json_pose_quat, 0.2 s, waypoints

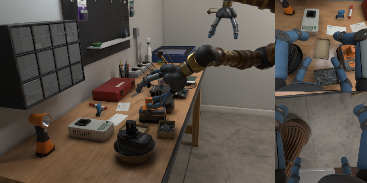R 456 -580 350, 5 0 -100, -75 -66 -4, 195, tips 0 -110 179, 109 0 179, 0 109 179, -109 0 179. L 737 225 190, 81 3 -59, 44 -69 58, 90, tips 0 55 179, 54 -1 179, 0 -55 179, -55 0 179. Camera 449 1108 520, 34 -88 -32, -94 -34 -5
{"right": {"position": [0.456, -0.580, 0.350], "rotation": [0.009, -0.910, 0.413, -0.023], "gripper": 0.195, "thumb": [0.000, -0.110, 0.179], "index": [0.109, 0.000, 0.179], "middle": [0.000, 0.109, 0.179], "ring": [-0.109, 0.000, 0.179]}, "left": {"position": [0.737, 0.225, 0.190], "rotation": [0.168, 0.816, 0.356, 0.423], "gripper": 0.090, "thumb": [0.000, 0.055, 0.179], "index": [0.054, -0.001, 0.179], "middle": [0.000, -0.055, 0.179], "ring": [-0.055, 0.000, 0.179]}}

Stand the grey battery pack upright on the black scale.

{"right": {"rotation": [0.009, -0.910, 0.413, -0.024]}, "left": {"position": [0.739, 0.173, 0.185], "rotation": [0.155, 0.809, 0.378, 0.423], "gripper": 0.091, "index": [0.055, -0.001, 0.179]}}
